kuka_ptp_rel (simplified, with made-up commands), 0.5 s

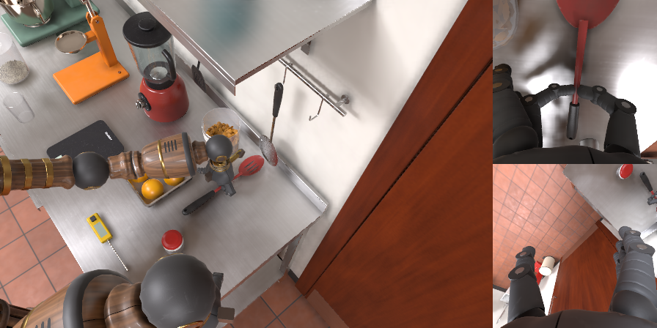R joints 109 -23 8 8 -115 -65, 666 39 502, 0 0 -100, 0 100 0, 126, tips 0 -75 145, 23 74 147, 0 74 147, -23 74 147. L joints 41 28 49 21 -93 117, 626 519 20, 0 0 -100, 70 -71 0, 2, tips 0 13 128, 23 -95 135, 0 -7 131, -23 -94 136. Torso joints 872. Camera 733 -36 1140, -3 50 -86, 99 10 3

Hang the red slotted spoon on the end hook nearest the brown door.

R: PTP_REL {A1 -0.81, A2 -0.06, A3 1.50, A4 -0.28, A5 -0.75, A6 0.14}
L: PTP_REL {A1 1.34, A2 -7.84, A3 10.24, A4 -18.32, A5 -10.79, A6 -14.53}
L: GRIP(0.0)
L: SET_thumb({thumb_x 0.0, thumb_y -3.3, thumb_z -1.8})
L: SET_index({index_x 0.0, index_y 3.6, index_z 2.8})
L: SET_middle({middle_x 0.0, middle_y 4.9, middle_z -2.9})
L: SET_ring({ring_x 0.0, ring_y 2.0, ring_z 1.5})
